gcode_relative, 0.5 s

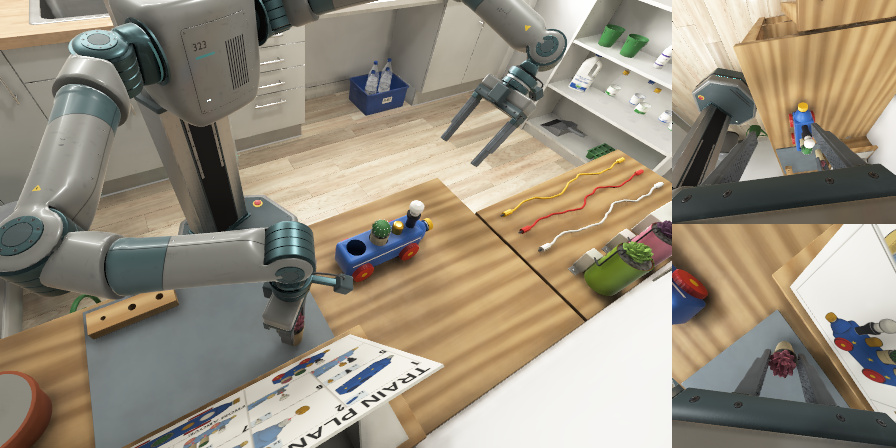R 649 -328 854, -1 0 -100, 36 -93 0, 48. L 710 234 1001, -22 -51 -83, 92 -40 0, 99. Base. Camera 844 -518 1506, -34 54 -77, 79 60 7

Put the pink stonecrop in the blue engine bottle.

T1 G91 G1 X-2.7 Y46.7 Z65.7 A0.3 B0.1 C14.4 S42.4
